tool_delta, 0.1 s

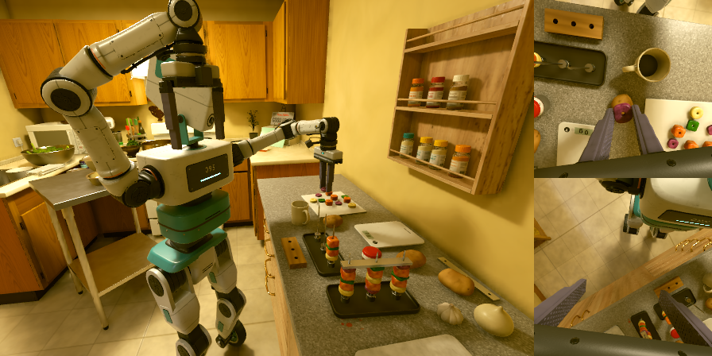R -165 103 587, 0 100 0, 54 0 84, 128. L 239 383 945, 1 100 1, -40 0 92, 32. Base. Camera 1487, -1 33 94, 100 2 0

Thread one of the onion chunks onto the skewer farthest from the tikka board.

R500500500500500500500 L526456493501500506498 B500500500
